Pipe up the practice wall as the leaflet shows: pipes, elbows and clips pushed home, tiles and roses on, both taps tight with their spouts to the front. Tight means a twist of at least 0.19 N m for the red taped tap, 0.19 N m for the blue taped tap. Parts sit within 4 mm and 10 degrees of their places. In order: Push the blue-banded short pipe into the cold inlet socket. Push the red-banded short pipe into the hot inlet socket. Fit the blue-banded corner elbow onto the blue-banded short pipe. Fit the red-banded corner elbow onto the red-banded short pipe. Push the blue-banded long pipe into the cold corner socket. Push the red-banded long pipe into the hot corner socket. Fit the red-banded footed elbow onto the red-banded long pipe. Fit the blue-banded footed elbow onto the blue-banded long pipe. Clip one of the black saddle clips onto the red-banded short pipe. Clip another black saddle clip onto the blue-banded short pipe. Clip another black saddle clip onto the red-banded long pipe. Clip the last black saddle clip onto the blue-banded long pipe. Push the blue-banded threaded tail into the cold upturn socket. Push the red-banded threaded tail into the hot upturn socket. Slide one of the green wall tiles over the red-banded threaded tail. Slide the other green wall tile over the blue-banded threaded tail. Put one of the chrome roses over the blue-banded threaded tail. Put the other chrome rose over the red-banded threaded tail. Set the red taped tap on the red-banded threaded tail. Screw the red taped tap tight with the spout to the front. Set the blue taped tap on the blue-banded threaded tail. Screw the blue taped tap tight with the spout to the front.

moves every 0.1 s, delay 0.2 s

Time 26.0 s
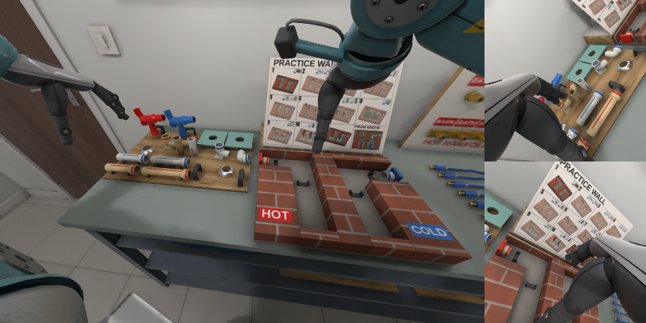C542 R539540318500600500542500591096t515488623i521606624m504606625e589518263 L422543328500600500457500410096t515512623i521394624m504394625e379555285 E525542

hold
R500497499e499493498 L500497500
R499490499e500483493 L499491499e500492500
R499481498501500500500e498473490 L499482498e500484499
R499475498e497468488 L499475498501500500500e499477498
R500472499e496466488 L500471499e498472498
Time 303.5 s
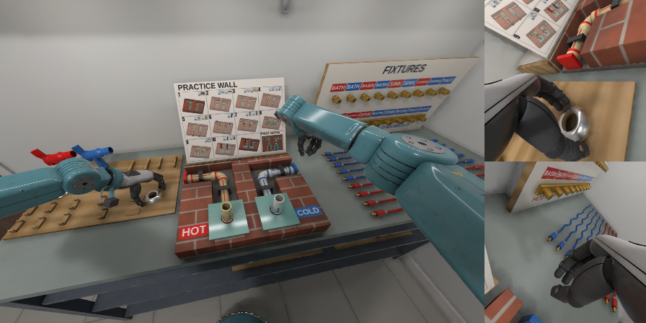C543 R563602372503600499596498528011t516534624i524560625m507560625e573550302 L420620334501600500452500412067t515494624i523412625m506412625e371548256 E500543

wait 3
L500500500t500497500i500503500m501503500
Lt500495500i500505500m500505500
Lt500495500i500505500
Lt500495500i500505500m500505500
Lt500496500i500505500m500505500
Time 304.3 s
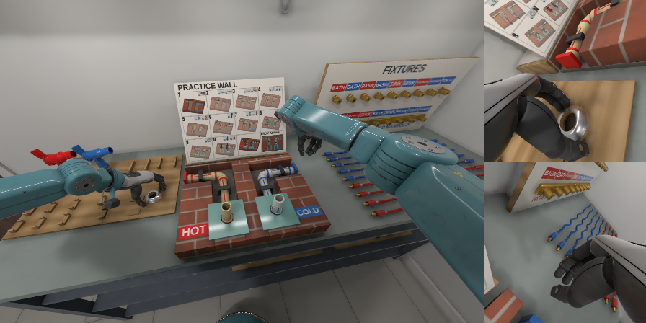C543 R563602372503600499596498528011t516534624i524560625m507560625e573550302 L420621334501600500452500412062t515491624i523415625m507415625e371549256 E500543

Lt500496500i500505500m500505500
Lt500496500i500505500m500505500
Lt500499500i501500500m500500501
Lt500498500m500499500
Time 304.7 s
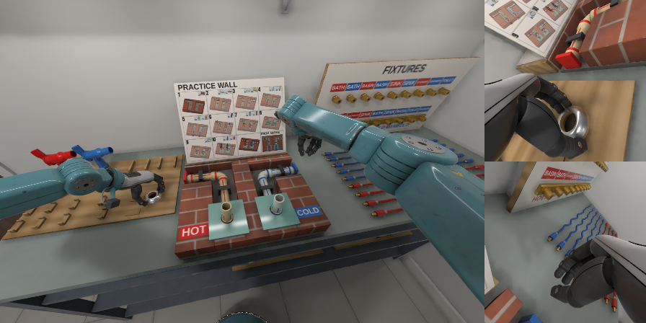C543 R563602372503600499596498528011t516534624i524560625m507560625e573550302 L420621334501600500452500412052t515488624i523421625m506421625e371549256 E500543

Li500499500
Lt500497500i500501500m500501500
L500500500
L500496500
L500492500
L499489500
L497489499
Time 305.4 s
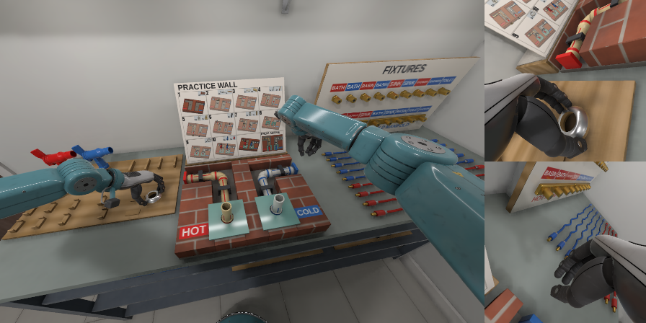C543 R563602372503600499596498528011t516534624i524560625m507560625e573550302 L420620334501600500452500412052t515487624i524421626m506421626e371548256 E500543

L489493499
L480498499500501499500
L474500498
L473500498500501500500
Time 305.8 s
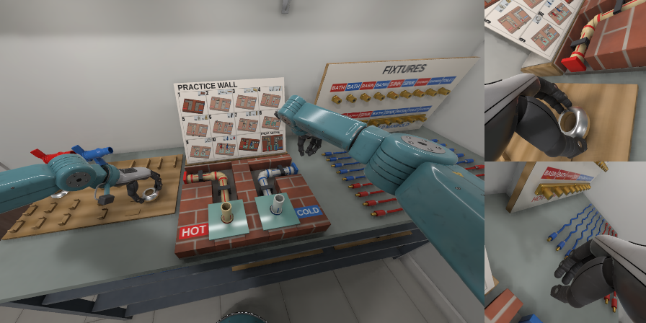C543 R563602372503600499596498528011t516534624i524560625m507560625e573550302 L418616334501600500452500412052t515487624i524421626m506421626e370547254 E500543

L479503498
L486506499
L493505499
hold
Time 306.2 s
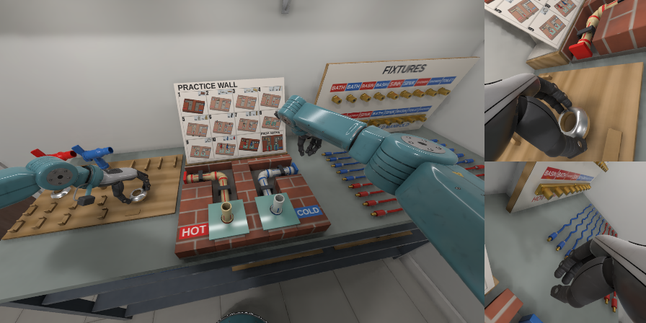C543 R563602372503600499596498528011t516534624i524560625m507560625e573550302 L408617333502600500451501413052t515487624i524421626m506421626e368546250 E500543

hold
hold
L501503500500501502500
L502506500t500498500
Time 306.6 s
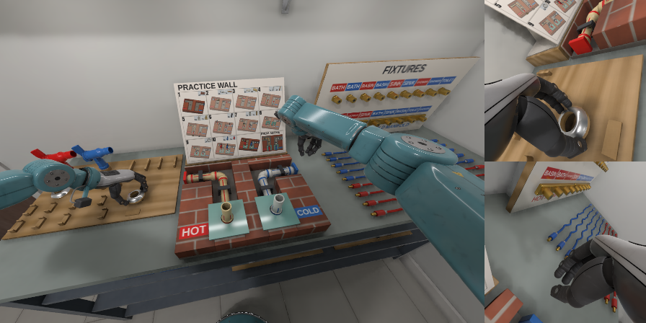C543 R563602372503600499596498528011t516534624i524560625m507560625e573550302 L406618333501600500451500413052t515487624i524421626m506421626e368547250 E500543

L501506499t500499500m500501500
L500503500501500501500t500501500i500499500m500499500
Lt500502500i500498500m500498500
Lt500502500i500497500m500497500
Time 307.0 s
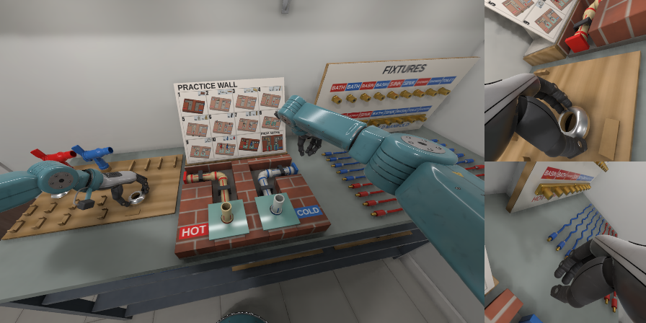C543 R563602372503600499596498528011t516534624i524560625m507560625e573550302 L406620333500600500450500413052t515488624i524421626m506421626e368547250 E500543

Lt500503500i500497500m500497500
Li500496500m500496500
L499502499499500499500
L499503499t500496500i499503500m500504500
L500503499t500494500
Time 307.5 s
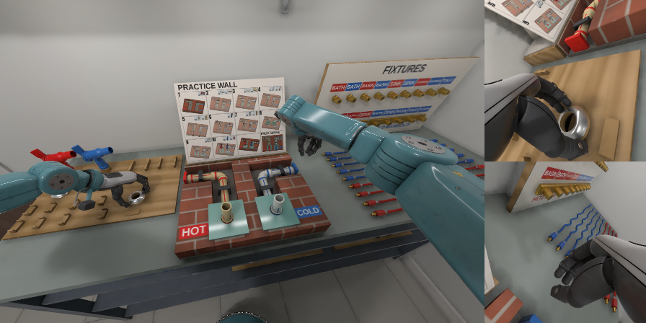C543 R563602372503600499596498528011t516534624i524560625m507560625e573550302 L406620333499600500450500413059t515491624i524417626m506417626e368547250 E500543

Li500505500m500505500
Lt500496500i500505500m500505500
Lt500500499i500500499m500501500
Lt500498500
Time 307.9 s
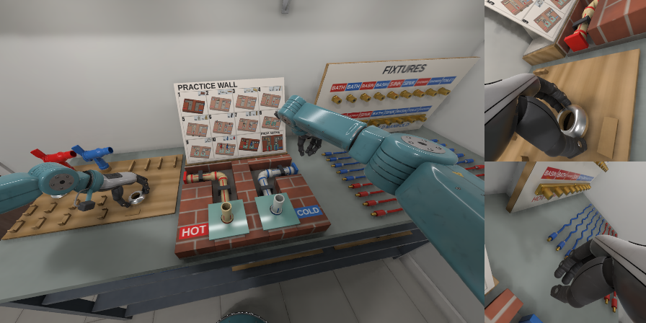C543 R563602372503600499596498528011t516534624i524560625m507560625e573550302 L406621333500600500450500413053t515487625i524419626m506419626e368547250 E500543

Li500499500
Lt500497500i500501500m500501499
hold
Lm500502500
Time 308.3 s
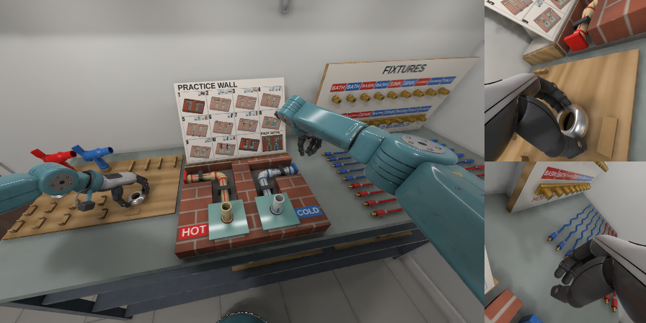C543 R563602372503600499596498528011t516534624i524560625m507560625e573550302 L406621333500600500450500413053t515487624i524419625m506420626e368547250 E500543

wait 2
L503493500t500495500i500502501m500503500
L508487499
L522483497500499500500t500494500i500503500
L536483495500498500500m500504499e502494507
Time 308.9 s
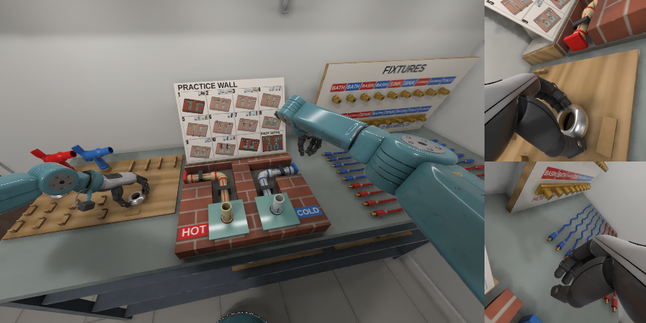C543 R563602372503600499596498528011t516534624i524560625m507560625e573550302 L407620332500600499450499413052t515487624i524420625m506420625e368547250 E500543

L547482494500498500500
L551481493500498500500
L553481492500498500500
L553480492500498499500
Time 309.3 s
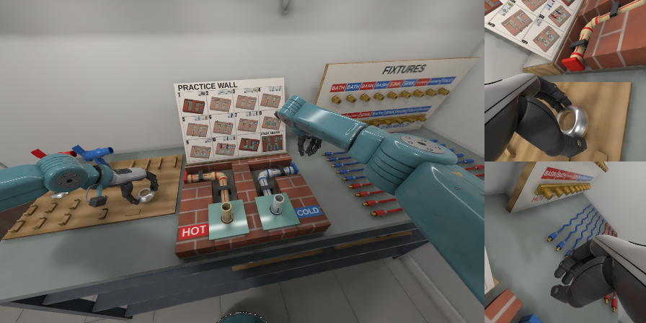C543 R563602372503600499596498528011t516534624i524560625m507560625e573550302 L420613331500600500452499412051t515486625i524421625m506421625e369546253 E500543

L553480493500498499500
L553481493500498500500e519498535
L553481492500498500500e522496537
L553481492500498500500e528496539
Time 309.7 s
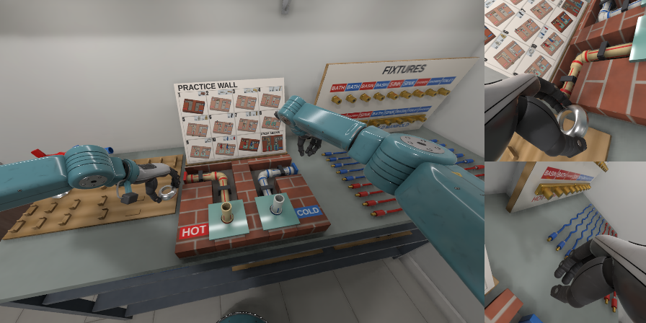C543 R563602372503600499596498528011t516534624i524560625m507560625e573550302 L443604327500600500454500411051t515486625i524421625m506421625e373546263 E500543

L553481492500498500500e533496540
L554482492499498500500e537495540
L554484492500498499500e543495538
L555487492500497499500e548495536
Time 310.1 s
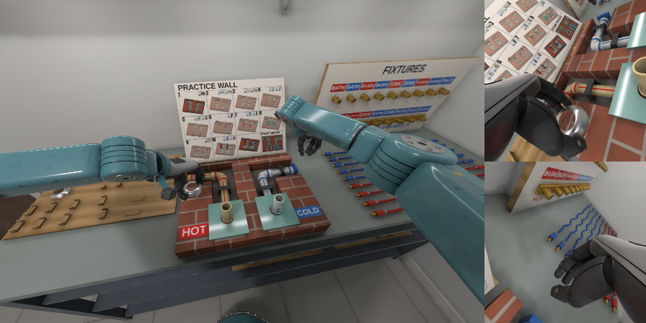C543 R563602372503600499596498528011t516534624i524560625m507560625e573550302 L465596324499600500457500410051t515486625i524421625m506421625e385544279 E500543

L555492492e552497532
L556495492500498500500e557498528
L556498492500498500500e559499523
L557500491500498500500e560500518
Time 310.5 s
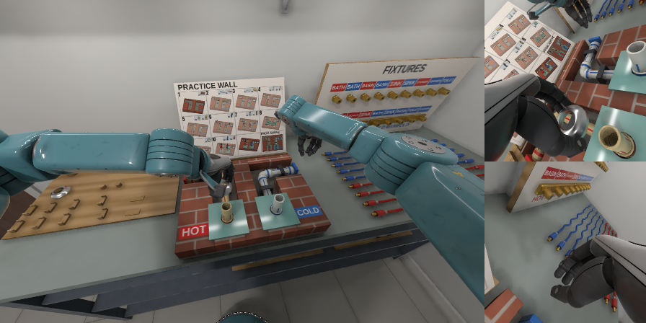C543 R563602372503600499596498528011t516534624i524560625m507560625e573550302 L489591321500600499461499408051t515486625i524421625m506421625e405542295 E500543

L556501492500498500500e560501512
L554501492500498500500e557501507
L544501493500498499500
L532500495
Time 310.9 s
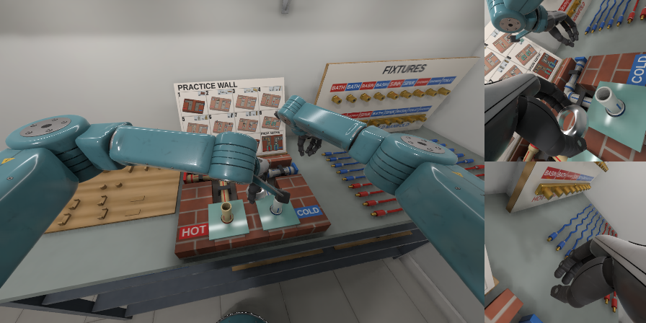C543 R563602372503600499596498528011t516534624i524560625m507560625e573550302 L513590317499600499464499407051t515486625i524421625m506421625e431542303 E500543

L517499497
L505500499501500500500
hold
hold
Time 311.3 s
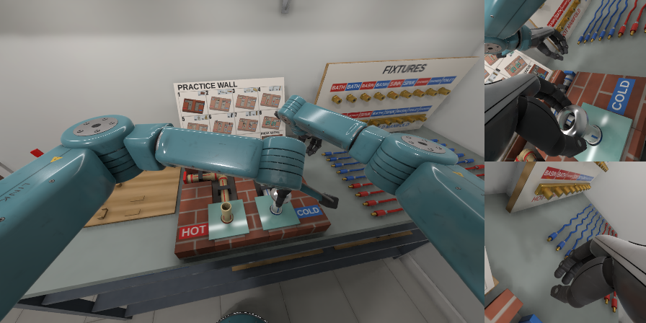C543 R563602372503600499596498528011t516534624i524560625m507560625e573550302 L527590315500600499465499406051t515486625i524421625m506421625e446542303 E500543

L498505500498500498500
L496510499497499497500
L496511500
L499510500
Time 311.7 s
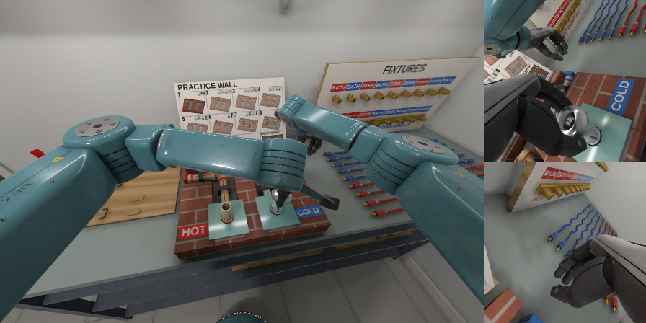C543 R563602372503600499596498528011t516534624i524560625m507560625e573550302 L527591315500600499465499406051t515486625i524421625m506421625e445543303 E500543

L500510500
L500511500
L499516501
L500520500
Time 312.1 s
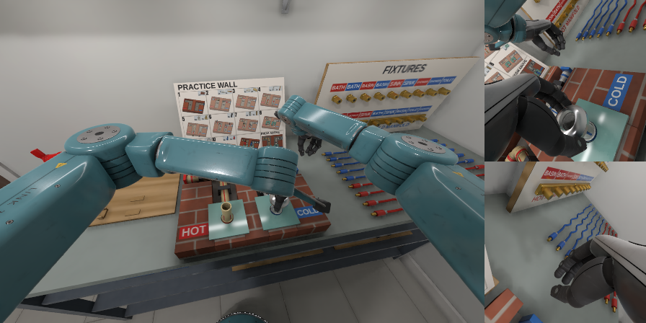C543 R563602372503600499596498528011t516534624i524560625m507560625e573550302 L526596315502600497466498406051t515486625i524421625m506421625e444546303 E500543

L500519500e500507499
L500515500
L500512500
L500510500
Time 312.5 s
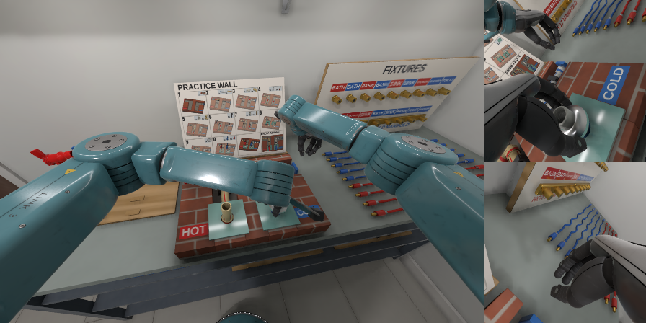C543 R563602372503600499596498528011t516534624i524560625m507560625e573550302 L526603315502600497466498406051t515486625i524421625m506421625e444550303 E500543

L500506500
hold
hold
Lt501494499i499503500m500502500
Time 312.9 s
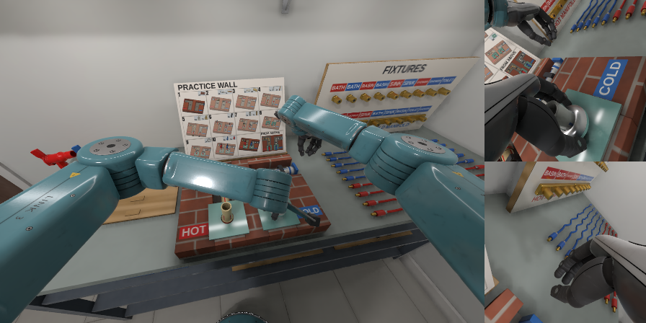C543 R563602372503600499596498528011t516534624i524560625m507560625e573550302 L526607315502600497466498406051t515486625i524421625m506421625e444552302 E500543

hold
hold
Lt500497500i500502500m500502500
L500499500t499500500i501500500m500501500
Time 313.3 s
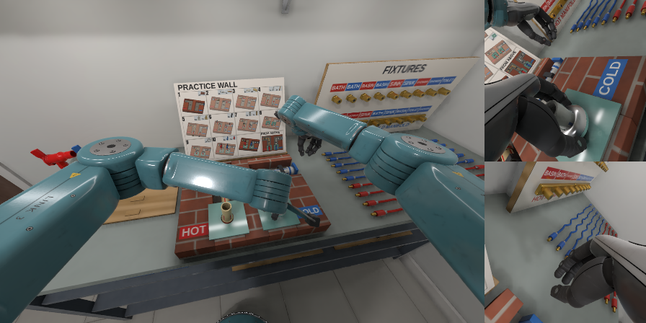C543 R563602372503600499596498528011t516534624i524560625m507560625e573550302 L526607315502600497466498406051t516486624i524420626m506420626e444552302 E500543

Lt500501500i500499500m500499500
Lt500502500i500498500m500498500
Lt500502500i500497500m500497500
Lt500503500i500497500m500497500
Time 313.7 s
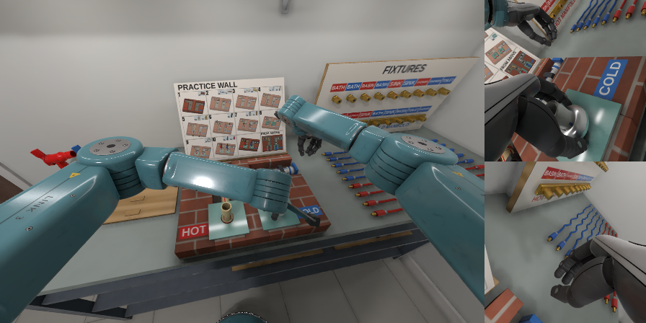C543 R563602372503600499596498528011t516534624i524560625m507560625e573550302 L526607315502600497466498406053t515488624i524419626m506419626e444552302 E500543

Lt500505500i500495500m500495500
Lt500504500
Li500498500
hold
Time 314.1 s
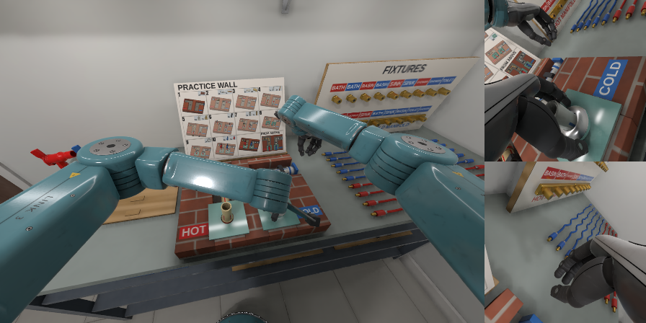C543 R563602372503600499596498528011t516534624i524560625m507560625e573550302 L526607315502600497466498406062t515491624i524415626m506415626e444552302 E500543

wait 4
L500494500
L500482500
L500472500
L500466500
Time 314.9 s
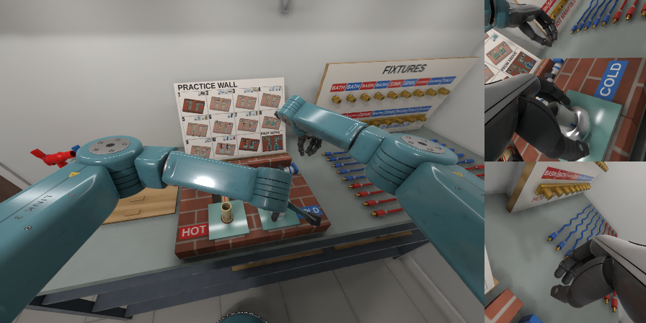C543 R563602372503600499596498528011t516534624i524560625m507560625e573550302 L526605315502600497466498406064t515493624i524414626m506414626e444552302 E500543

L500467500e500479502
L500473500
L500482500
hold
